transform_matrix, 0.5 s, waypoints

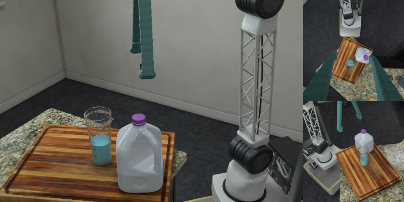R 582 102 428, 1 0 -100, 9 100 0, 181. Camera 812 1073 849, -23 -84 -49, -96 26 -1
matrix: -0.996 0.085 0.015 0.582 0.085 0.996 -0.001 0.102 -0.015 0.000 -1.000 0.428; gripper: 0.181

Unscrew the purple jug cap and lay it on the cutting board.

matrix: -0.765 0.644 0.007 0.593 0.644 0.765 0.003 0.131 -0.003 0.007 -1.000 0.411; gripper: 0.115
